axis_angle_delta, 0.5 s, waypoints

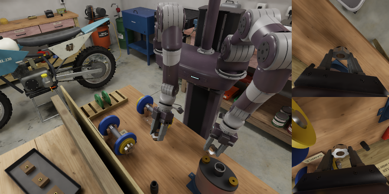R 414 64 931, 52 11 -84, 19 95 24, 49. L 290 277 894, 33 -15 -93, -35 90 -27, 46. Base. Camera 785 401 1554, -54 -57 -62, -70 71 -5

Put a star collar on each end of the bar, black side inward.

right position: 1.2 -14.8 1.8; rotation: 0.92 0.16 -0.36 32.4; gripper: 3.9
left position: 1.1 -9.9 0.7; rotation: -0.82 0.41 0.40 34.6; gripper: 3.6
base: 0.0 0.0 0.0
